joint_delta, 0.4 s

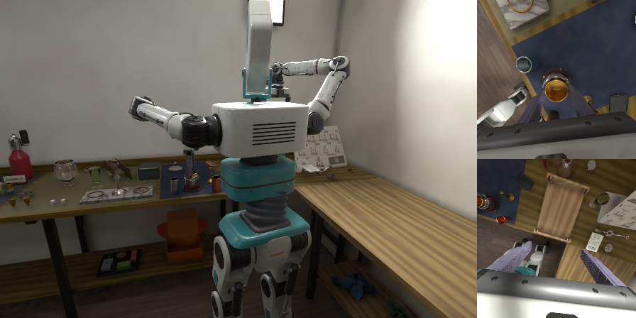R joints -14 137 33 105 -43 88 -145, 380 -284 374, 0 0 -100, 0 -100 0, 128. L joints 103 32 -117 93 -79 70 -56, 489 161 101, 0 0 -100, 92 -40 0, 59. Torso joints 401. Base. Camera -763 446 569, 87 -39 -30, -41 -91 1

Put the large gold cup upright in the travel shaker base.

L493498498498495494501519
